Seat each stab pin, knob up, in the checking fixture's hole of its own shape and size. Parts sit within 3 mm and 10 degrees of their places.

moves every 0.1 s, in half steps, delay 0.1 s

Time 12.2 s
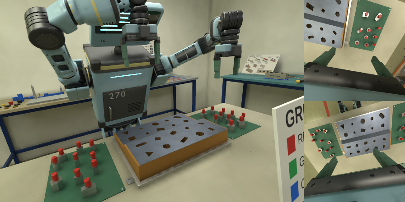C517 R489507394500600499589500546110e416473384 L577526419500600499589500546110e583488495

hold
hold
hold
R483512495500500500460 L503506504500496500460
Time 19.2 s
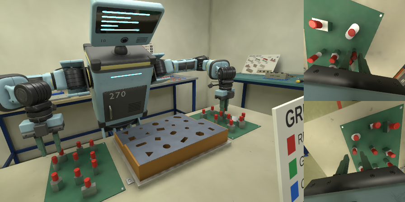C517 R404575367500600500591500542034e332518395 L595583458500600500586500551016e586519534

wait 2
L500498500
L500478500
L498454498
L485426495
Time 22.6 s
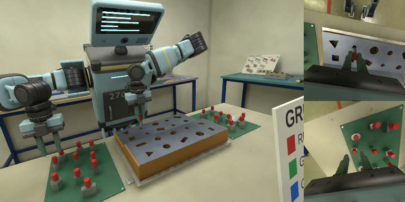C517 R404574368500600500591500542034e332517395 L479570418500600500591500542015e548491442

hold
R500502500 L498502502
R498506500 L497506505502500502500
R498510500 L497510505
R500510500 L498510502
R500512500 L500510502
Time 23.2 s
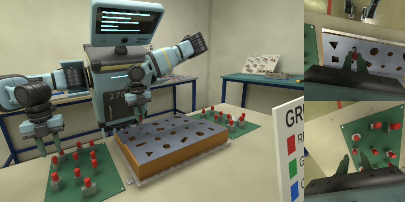C517 R404576368500600500591500542034e332518395 L478571419499600501591500542015e548491442

R500512500 L500510502
R500512500 L500510500
R500510500 L500512500
R500512500 L500512500
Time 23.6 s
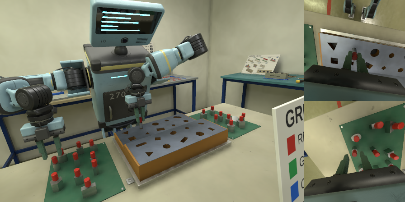C517 R404578368500600500591500542034e332518395 L478573419499600501591500542015e548493441

R500512500 L500510500
R500512500 L500510500
R500510500 L500510500
R500510500 L500510500
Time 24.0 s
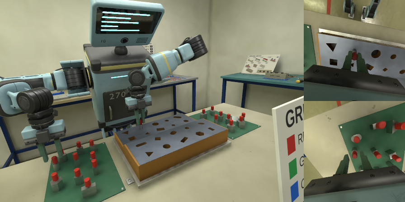C517 R404581368500600500591500542034e332519395 L478575419499600501591500542015e548494440

R500512500 L500510500
R500512500 L500512500
R500510500 L500510500
hold
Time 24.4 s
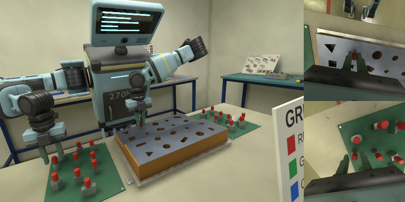C517 R404583368500600500591500542034e332519395 L478578419499600501591500542015e548495440

R500502500
hold
hold
R500500500502500500478 L500502500500500500519
hold
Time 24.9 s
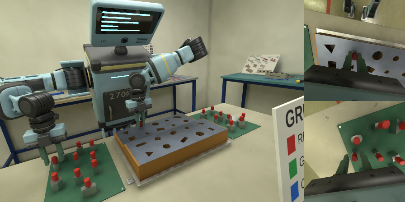C517 R404584368500600500591500542034e332519394 L478578419499600501591500542015e548496440

R500500500500500500500
hold
R500492500 L500494500
R500472500 L500480500500498500500
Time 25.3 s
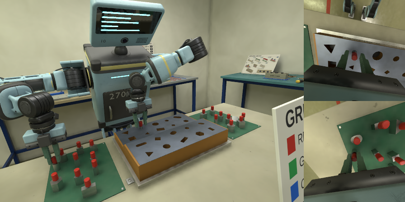C517 R404584368500600500591500542015e332519394 L478578419499600501591500542034e548496440

R502448502 L504464501500496500500e504472513
R509424506 L517452505500496500500
R523412516500498500500 L536448510500494500500
R550426532500496502500 L562464515500494500500
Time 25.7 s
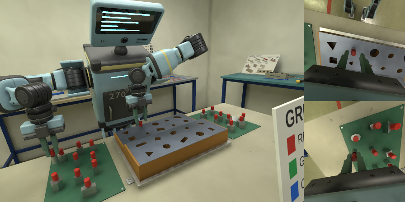C517 R405573368500600500591500542015e332517395 L479571419499600501590500544034e550491443

R573446546500496502500e553460454 L581480520500494500500
R585466554500496500500 L589494523500494500500
R589480557 L592502524500492500500e568504571
R592492561502496500500 L592506524500492500500
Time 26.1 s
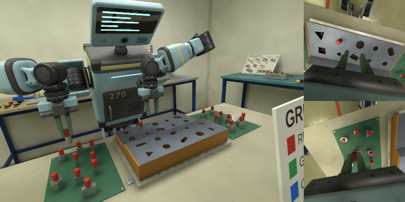C517 R419561377500600499590501544015e342510386 L495566423499600500588501548034e563490455

R592496561 L591506522500494498500
R594500560502496500500e605468453 L592506524502494498500
R592500559e611468462 L592506524502494500500
R592502559500498498500e617470471 L592506524500494500500
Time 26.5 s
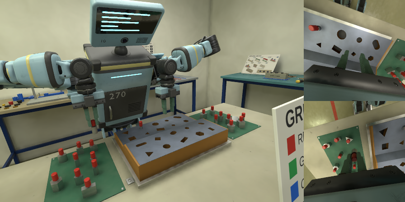C517 R439560390499600500588501547015e363503374 L515567428499600500585500552034e577493471

R592502559500496498500e618476479 L590506525500494500500
R592500559e620476489 L589504523500494498500
R590502559502498500500 L589506521500492498500
R592502559502496500500 L591506522
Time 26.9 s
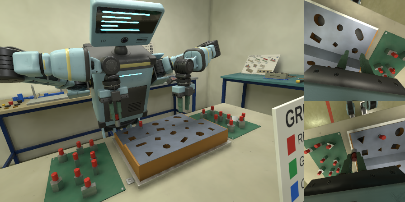C517 R458560402500600499587501548015e390497369 L535568433499600500583501556034e585498490

R592500559 L590506525500494500500e513524575
R592500561500496498500 L592508524500492500500e509520572
R590502559 L589506523500492498500
R592504559500496498500 L589506523500494498500
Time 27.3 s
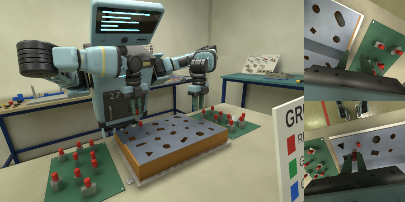C517 R478560415499600500586501551015e415495372 L554570438499600500580501560034e589503507

R592506559502496500500e601502545 L590508525500494500500
R592512559 L590508525502494500500
R585518556500498498500 L583512522500494498500
R572526548500496498500 L570516516500494498500
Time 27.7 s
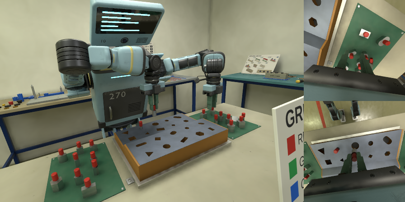C517 R498562428499600500585501552015e438496382 L574571443499600500577500564034e589510519

R555532535 L551518513500494500500e497504515
R534530518 L530518507500494500500e499500506
R514522508 L514514501500496498500
R502512502
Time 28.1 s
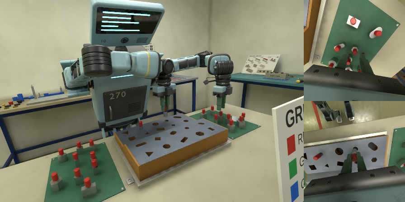C517 R511568436500600500584500554015e450501390 L586575446499600500574501567034e589512523

hold
hold
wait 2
R500500498 L500502500
R501504496500500502500 L498504500
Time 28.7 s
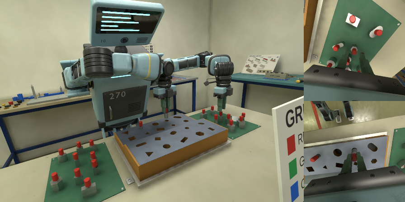C517 R511570436500600500584500554015e451501390 L586576446500600500574500568034e589512523

R503508495 L498508500
R502510498 L500508500
R500510498 L500508500
R498512500 L500510500
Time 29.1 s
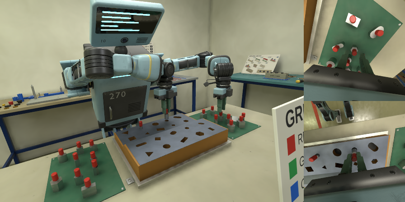C517 R511571435499600500584501554015e451502390 L586577446500600500574500568034e589512523

R500512500 L500510500
R500510500 L500510500
R500510500 L500508500
R500512500 L500508500
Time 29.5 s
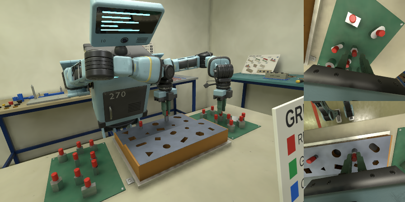C517 R511574435499600500584501554015e451504390 L586579446500600500574500568034e589513522

R500512500 L500510500
R500510500 L500510500
R500510500 L500508500
R500512500 L500508500
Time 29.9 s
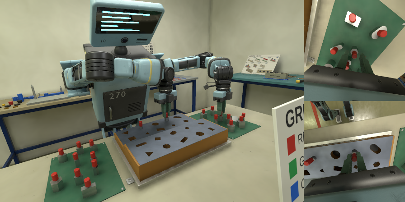C517 R511576435499600500584501554015e452505389 L586581446500600500574500568034e589513522

R500512500 L500510500
R500508500 L500508500
hold
hold
